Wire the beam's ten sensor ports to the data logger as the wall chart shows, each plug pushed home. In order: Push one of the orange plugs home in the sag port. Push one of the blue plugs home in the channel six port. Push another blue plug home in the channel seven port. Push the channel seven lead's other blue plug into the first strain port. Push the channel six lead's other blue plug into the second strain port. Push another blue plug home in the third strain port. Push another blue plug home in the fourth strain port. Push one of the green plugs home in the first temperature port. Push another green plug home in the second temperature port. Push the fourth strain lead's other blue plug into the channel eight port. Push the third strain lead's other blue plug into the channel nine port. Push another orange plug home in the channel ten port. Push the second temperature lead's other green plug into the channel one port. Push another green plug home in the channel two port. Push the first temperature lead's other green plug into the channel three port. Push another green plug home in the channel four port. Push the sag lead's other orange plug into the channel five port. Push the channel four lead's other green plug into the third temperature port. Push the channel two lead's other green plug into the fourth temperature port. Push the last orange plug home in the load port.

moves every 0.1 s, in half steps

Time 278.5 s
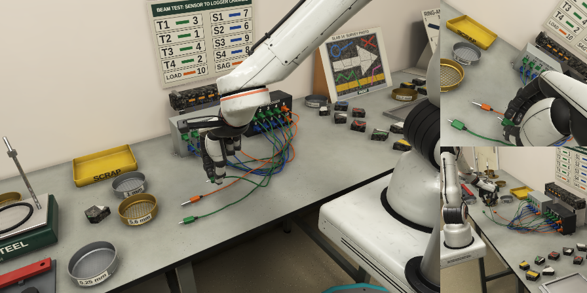C529 R488607406496600499470500596009t522553675i533583677m509583677r486561580l469559572e591483374

R499484551500536500500
R497488552502536500500
R497492554502536500500
R498496556502536500500
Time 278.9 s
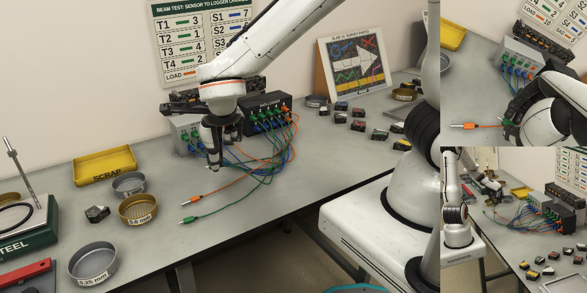C529 R487605417495600499498501600009t522553675i533583677m509583677r485561580l469559572e584484375

R498498556502536500500
R498498556502536500500
R498498556502536500500
R498498556502536500500
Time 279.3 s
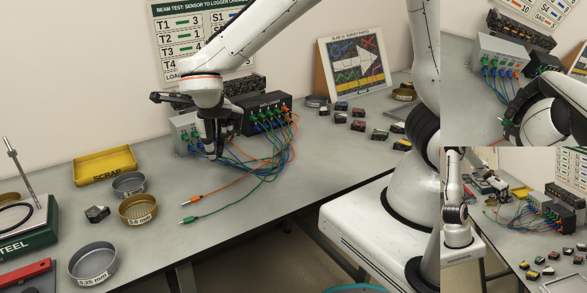C529 R486605430496600501525500597009t522553675i533583677m509583677r485561580l469559572e574487378

R498500556502536500500
R498500556500536500500
R498498556500536500500
R498498556502536500500
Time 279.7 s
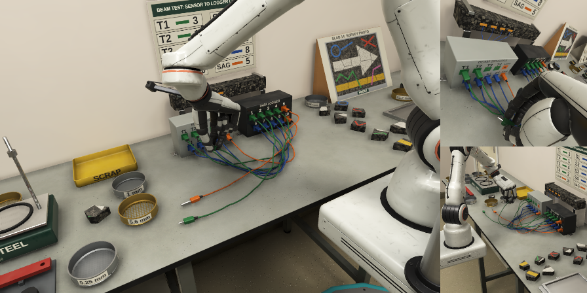C529 R485605442496600501551501586009t522553675i533583677m509583677r485561580l469559572e564491384

R498498556502536500500
R497498554502536500500
R498498556500536500500
R497498554500534500500
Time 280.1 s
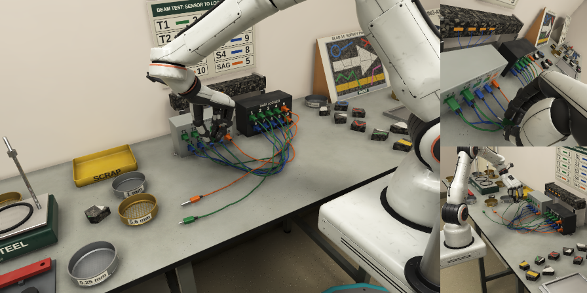C529 R484605455497600502573500568009t522553675i533583677m509583677r485561580l469559572e555498391

R498498556500534502500
R496496556502534502500
R495502554502534500500
R494514548500528500500
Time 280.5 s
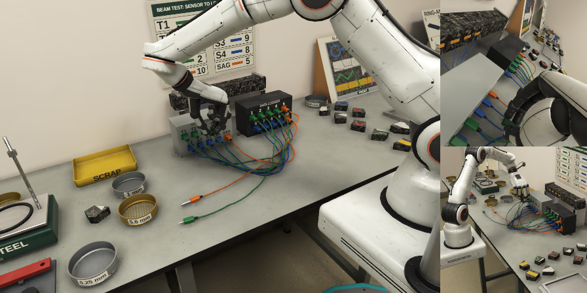C529 R482605467498600504588500547009t522553675i533583677m509583677r485561580l469559572e547507400

R495524542500518500500
R496528529500508502500
R497522515
R499508504
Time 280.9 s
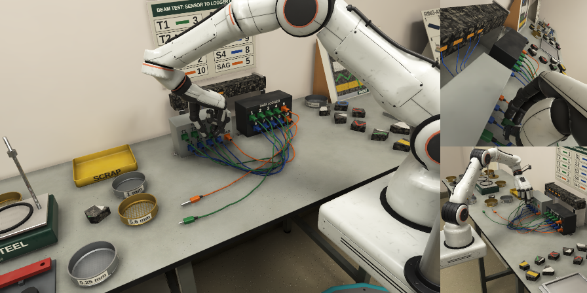C529 R481611472498600503591501542009t522553675i533583677m509583677r485561580l469559572e542514406

hold
Rt501523491
hold
hold
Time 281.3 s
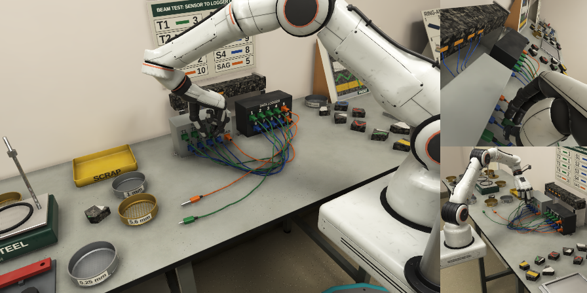C529 R481611472497600504591501542009t521553675i533583677m509583677r485561580l469559572e542514405

hold
R503498497
hold
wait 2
R499500506500496498500
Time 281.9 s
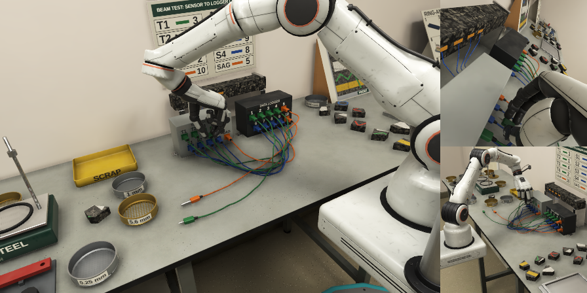C529 R481611472497600504591501542009t521553675i533583677m509583677r485561580l469559572e542514405

R495502513500494498500
R493502516500494498500
R495498515500498500500
R496496511
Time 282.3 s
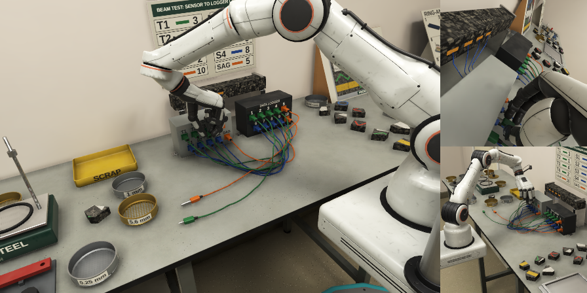C529 R479611475499600503589500545009t521553675i533583677m509583677r485561580l469559572e540516407

R498498509
R499498506
R499498506
R499498506500502502500
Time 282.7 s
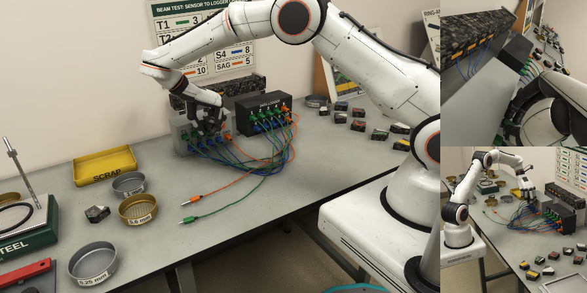C529 R478611477499600503589500545009t521553675i533583677m509583677r485561580l469559572e539518408

R497498507500506502500
R498496509502508500500
R498498509502510500500
R497498507
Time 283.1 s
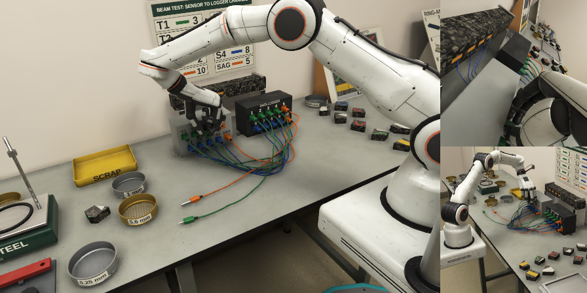C529 R477611478499600504592500540009t520553675i533582677m509583677r485561580l469559572e538521409

hold
hold
R502498502500500500500t502518494i499492497m499491496
Rt501506498i500497499m500497499
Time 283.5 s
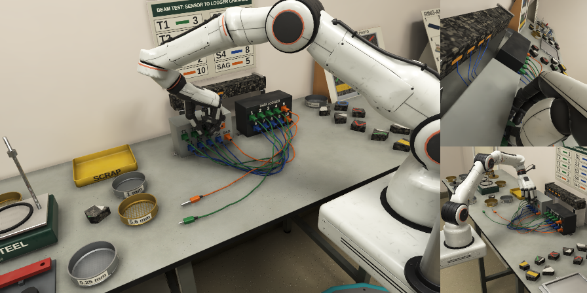C529 R477611479499600503592500539009t520552675i533582677m509583677r485561580l469559572e537522410

Rt500499500i500501500m501500500
R507502494502502502500t500501500m500499500
R510506488502506502500t500501500m500499500
R507504486i500499500
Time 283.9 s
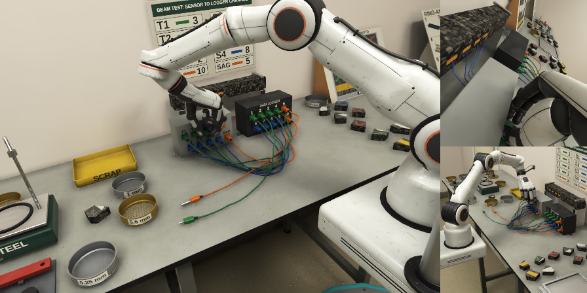C529 R478612478498600505593500536012t521551676i533584677m510584678r485561580l469559572e538521409

R505502493m500499499
hold
Rt499502499
Rt500497501i501502501m499499501r500496514l501496512
Rm499497501
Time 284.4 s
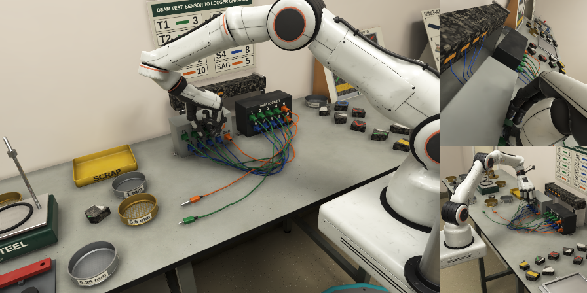C529 R478612477498600505593500536011t521551676i533584678m509583677r486559583l469557575e538521409

Rm500496501l501498509
Rm500495500r500500503
Rt500503499i499497499m500498499
Rt501515495i499491497m499493496r500500497l500501497
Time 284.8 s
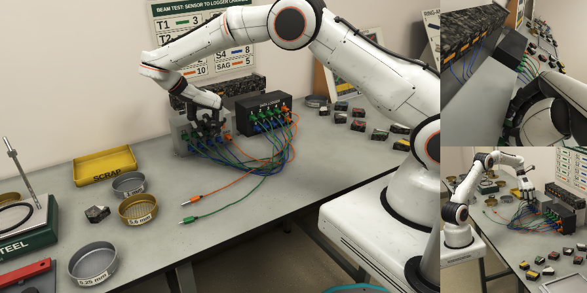C529 R478612477498600504593500536011t521550676i534585678m509580678r486557594l470555584e538521409

Rt503525491i498486495m499488493r500500496l501501496
Rt503528490i498487496m499487494r500500496
Rm499487494r500500496l501501496
R498494500r500500496
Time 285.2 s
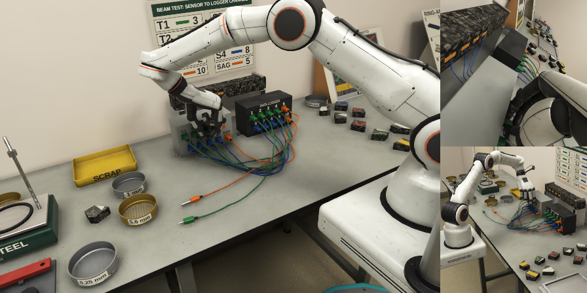C529 R478612477498600504593500536007t522553675i534582678m508580678r486557589l470556580e538521409

R493492504i497486495r500501496l501501497
R492494510m500486494r500501496l500501497
R493494516
R492494518t503526490r500501496l500501497
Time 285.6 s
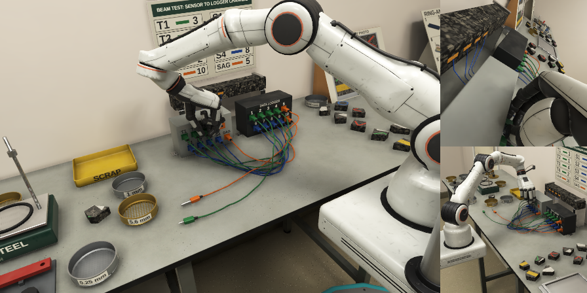C529 R477612477499600504593500536006t521554675i533584678m509580678r486558584l470558575e537523410

R490494521
R493496516i498484494r500501497l500501498
hold
Rm499485493r499502498l500501499
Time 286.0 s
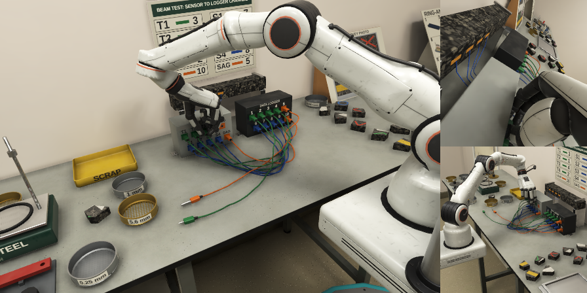C529 R477612479499600503594499535006t521555675i534584678m509580678r486559580l469559573e536525411

hold
hold
R497496507t502518494i498489496m499490495r500499502l501499502
R502496502t501503498i499497498m500499498r500498509l502497507
R502496502t500493501i500502500m500506500r500498508l501498507
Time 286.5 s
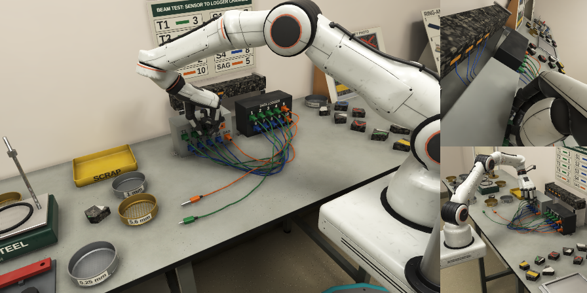C529 R477612478499600504593500536008t521554675i534584678m509581678r486559583l469558575e537523410

R504496501t500492501i500503500m500506500l500499504
Rt500491502m500506501r500500503l500499502
R504494499t500491502m500502501r500500503l500500502
R502490498r500500503l500500502
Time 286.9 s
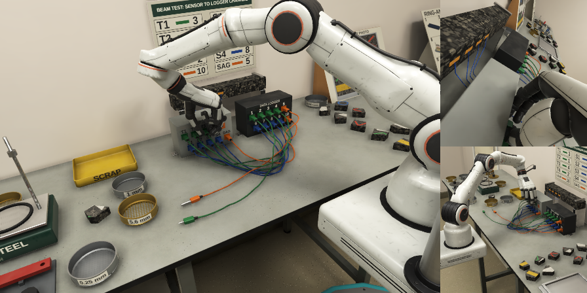C529 R477612479499600504593500536017t521550676i534587678m509588678r486558590l469557581e537522410

R502482498t501492502m500499500r500500503l500500502
R504466489500498502500t500492502r500500503l501500502
R505452476500494502500r500499502l501500502
R509464455500482500500l501499501
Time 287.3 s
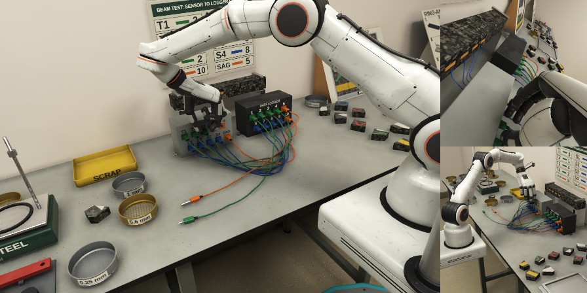C529 R478606476498600504592501538024t521542678i534587678m509587678r486558593l470557583e540518408

R510486441500470498500t500503499l500499501
R508498433500466500500t500505499i500499500
R506502431500466500500
R505502429500466498500
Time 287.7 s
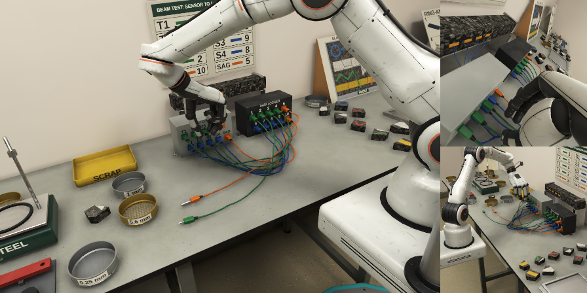C529 R479605462497600504580500560020t521545677i534586678m509587678r486557594l469556584e547505397

R506502431500466498500
R508500431500464500500
R508498433500466500500
R506498433500466500500
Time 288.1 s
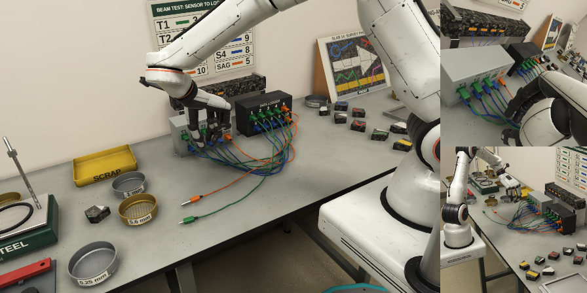C529 R480605448497600504562499579019t521546677i534586678m509587678r486557594l469556584e555497388

R506500431498466500500
R506498431498466500500
R506498431500466500500
R506498433500466500500
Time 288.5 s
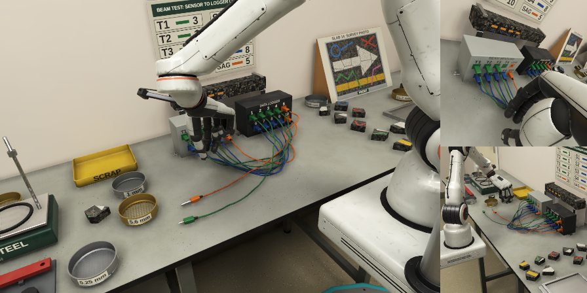C529 R481606432496600503539499592019t521546677i534586678m509587678r486557594l469556584e564491381

R506500433498466498500
R507504435498466498500
R505510438498464500500
R506514440498464500500
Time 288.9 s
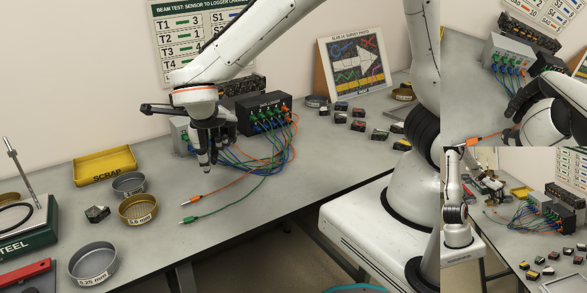C529 R482607418496600502512499599019t521546677i534586678m509587678r486557594l469556584e573487376

R506516440498466500500
R504520440498466500500
R504526442498466500500
R505530446498466500500
